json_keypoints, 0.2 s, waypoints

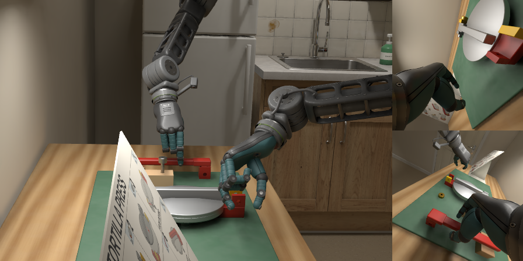R 227 -185 62, -17 5 -98, 31 95 0, 25, tips 15 19 124, 15 74 125, 6 43 74, -10 41 66. L 245 192 88, 19 65 -73, -96 29 0, 20, tips 15 -22 124, 15 -72 126, 7 -44 74, -10 -41 66. Base. Camera 742 1114 496, -38 -89 -25, -92 38 4
{"right": {"points": [246.6, -191.5, 180.5, 219.6, -206.2, 62.3, 233.6, -163.8, 62.3], "thumb": [15.0, 19.1, 124.3], "index": [15.0, 74.3, 125.4], "middle": [6.4, 43.1, 73.9], "ring": [-10.0, 40.6, 66.3]}, "left": {"points": [221.3, 114.3, 176.2, 225.2, 198.2, 88.2, 263.9, 186.6, 88.2], "thumb": [15.3, -22.1, 123.9], "index": [15.2, -71.5, 125.7], "middle": [6.7, -43.6, 73.9], "ring": [-10.0, -40.5, 66.2]}, "base": [0.0, 0.0, 0.000]}

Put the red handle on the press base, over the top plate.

{"right": {"points": [247.3, -191.8, 174.3, 219.4, -206.1, 56.4, 233.8, -164.0, 56.3], "thumb": [15.0, 18.8, 124.2], "index": [15.0, 74.8, 125.4], "middle": [6.3, 43.2, 74.1], "ring": [-10.0, 40.6, 66.4]}, "left": {"points": [220.8, 115.7, 175.7, 224.7, 199.0, 87.1, 263.6, 187.5, 87.2], "thumb": [15.3, -21.7, 123.9], "index": [15.1, -71.3, 125.7], "middle": [6.7, -43.9, 73.5], "ring": [-10.0, -40.9, 64.6]}, "base": [0.3, 0.5, 0.000]}
